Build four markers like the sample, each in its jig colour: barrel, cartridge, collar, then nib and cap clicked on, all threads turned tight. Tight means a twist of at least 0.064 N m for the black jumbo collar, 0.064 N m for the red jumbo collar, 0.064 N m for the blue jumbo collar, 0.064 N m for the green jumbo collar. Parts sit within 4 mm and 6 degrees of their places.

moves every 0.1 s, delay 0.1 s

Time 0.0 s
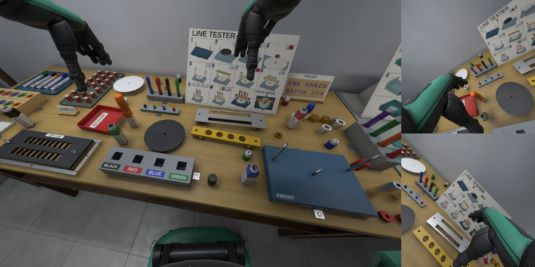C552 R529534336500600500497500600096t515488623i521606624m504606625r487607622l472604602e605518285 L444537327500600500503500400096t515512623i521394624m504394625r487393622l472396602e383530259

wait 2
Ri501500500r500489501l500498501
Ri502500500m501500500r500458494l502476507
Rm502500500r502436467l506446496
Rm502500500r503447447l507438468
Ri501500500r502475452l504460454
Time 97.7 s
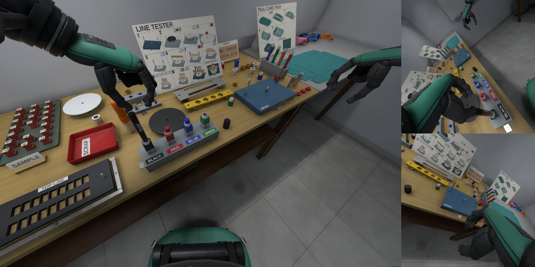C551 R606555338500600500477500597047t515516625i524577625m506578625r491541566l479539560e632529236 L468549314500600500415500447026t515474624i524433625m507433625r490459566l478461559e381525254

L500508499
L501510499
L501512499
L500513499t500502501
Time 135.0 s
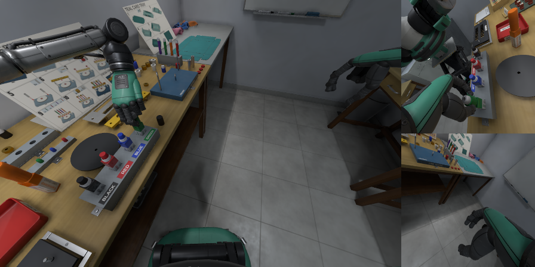C551 R606556338500600500477500597047t515516625i524577625m506578625r491541566l479539560e632529236 L450577331501600503481497598020t515471625i524437625m506435625r490457556l478458551e405528284

L500500500500456498500t501502500i500498500m500499500
L499500500500448498500t501502500i500497500m500498500
L499501499500446498500t501502500i500497500m500497500
L500500499500445498500t500506500i500494500m500494500r500502502l500501502
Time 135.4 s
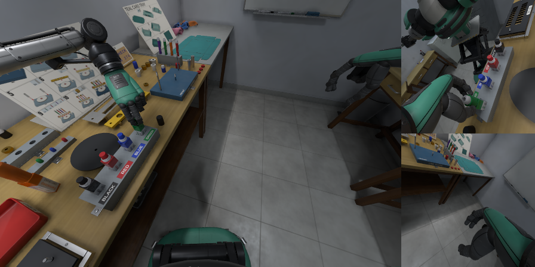C551 R606556338500600500477500597047t515516625i524577625m506578625r491541566l479539560e632529236 L450578331500600503431498573024t515473625i524434625m506434625r490457556l478458551e396527277

L500499499500446497500m500496500r500501504l500501503e470500459
L500499499500446497500m500497500r500502507l501502506
L500499499500446498500t500501500r500501506l500501504
L500499499500449498500r500500504
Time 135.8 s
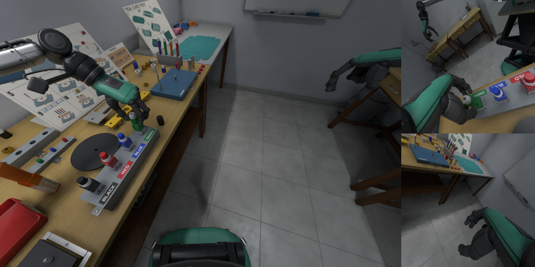C551 R606556338500600500477500597047t515516625i524577625m506578625r491541566l479539560e632529236 L450578331500600503401500511035t515478625i524429625m506429625r490458558l478459553e384528260

L500499500500452498500r500500502l500500502
L500500500500453498500r500500502
L501500500500454498500
L501499500500454498500r500500502l500500502e498496495
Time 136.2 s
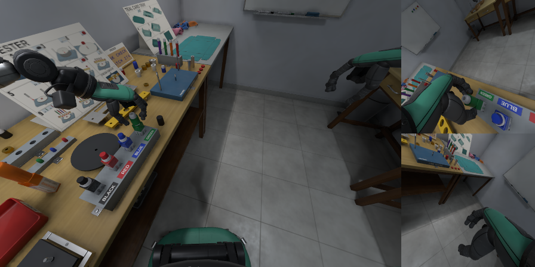C551 R606556338500600500477500597047t515516625i524577625m506578625r491541566l479539560e632529236 L449578330500600503420502440036t515479625i524428625m506428625r490459564l478460557e378529248

L500499500500454499500r500501501
L500499501500453499500
L500500501500450499500l501501501
L500500501499447499500e520489541
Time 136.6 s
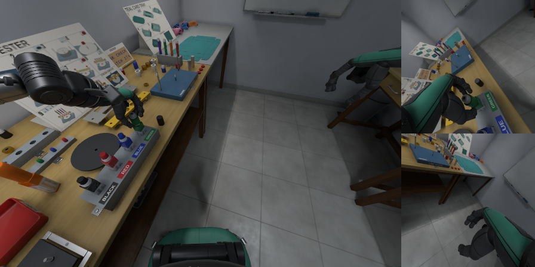C551 R606556338500600500477500597047t515516625i524577625m506578625r491541566l479539560e632529236 L450578330501600503485503401036t515479625i524428625m506428625r490460566l478460559e379527249

L501500501499445499500
L500499501499445500500e531485548
L500500500499446500500
L500499500499446499500e538487540
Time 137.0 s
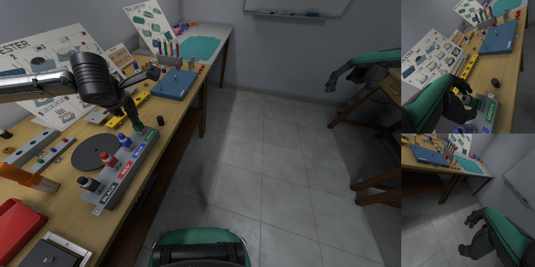C551 R606556338500600500477500597047t515516625i524577625m506578625r491541566l479539560e632530236 L450578331502600504552502414036t515479625i524428625m506428625r490460566l479461560e389523267

L501500499498446499500e539477533
L500499499498446499500e540467526
Re500500501 L500499499498445499500e539466519
L500498500498447499500e536470513
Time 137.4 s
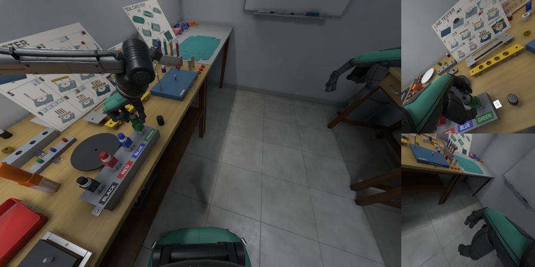C551 R606556338500600500477500597047t515516625i524577625m506578625r491541566l479539560e632529236 L450578331502600504599499487036t515479625i524428625m506428625r490460566l479461560e404514281

L500498501499459499500e526480508
L501499500499471499500e524476502
L500499499500483499500e521474498
L500498500500493500500
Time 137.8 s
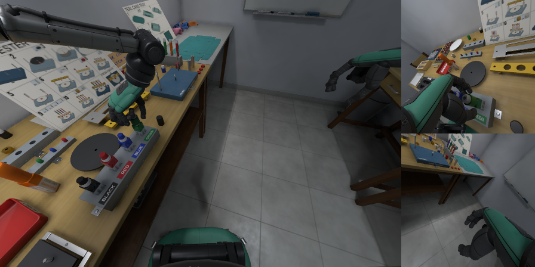C551 R606556338500600500477500597047t515516625i524577625m506578625r491541566l479539560e632529236 L450578331501600503590498544036t515479625i524428625m506428625r490460566l479461560e417502285

hold
hold
L499500500
hold
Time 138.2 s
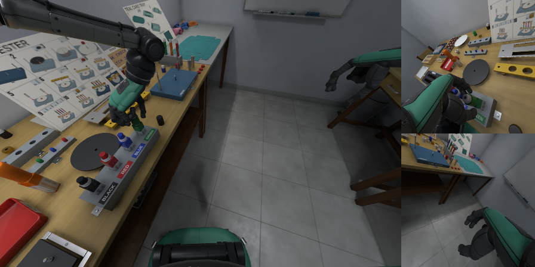C551 R606556338500600500477500597047t515516625i524577625m506578625r491541566l479539560e632529236 L450578331500600503584498554036t515479625i524428625m506428625r490460566l479461560e420499284

Lt500494500i500504500m500504500
L500500500498500500500t500493500i500505500m500505500
L499500500497500500500i500505500m500505500
Lt500494500i500505500m500505500
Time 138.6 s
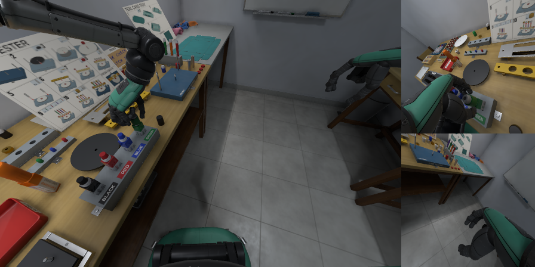C551 R606556338500600500477500597047t515516625i524577625m506578625r491541566l479539560e632529236 L450578331500600502584499554029t515474625i524431625m506431625r490460566l479461560e420499285

L499500500499501500500t500494500i500505500m500505500
L500500500500504500500t500499500i500506500m500505500
L500500500500512500500t501495498i499502499m500501499
L500500500500531500500t501490497i499503499m500503499r500499499l500499498e495490492
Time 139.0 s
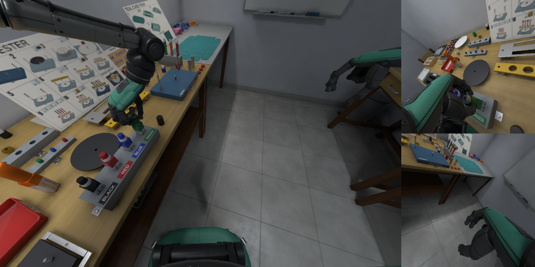C551 R606556338500600500477500597047t515516625i524577625m506578625r491541566l479539560e632529236 L449578331501600500585500553022t515471625i524435626m506435626r490460566l479461560e420499285

L500500500501547500500t502484495i499504498m500504498r500500497l501500497
L500499499501553500500t501485496i499506498m500505498
L501500499500553500500i499507498m500506497r500500497l501500497e468503481
L501500500500553500500r500500497e458516479
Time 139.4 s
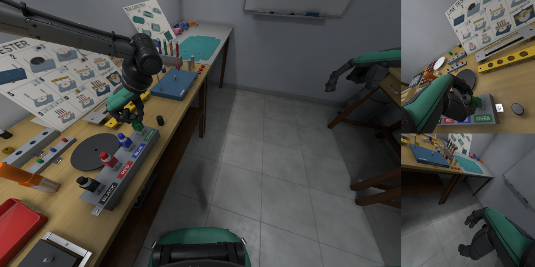C551 R606556338500600500477500597047t515516625i524577625m506578625r491541566l479539560e632529236 L449578331501600500600499503020t515470624i524435626m506435626r490460564l479461558e414496280

L500500500500553500500r500500497l500500497e451525474
L500499500501553500500
L500500499501554500500t500487496m500506498r500500497l500500498e455531463
L500500499501554500500
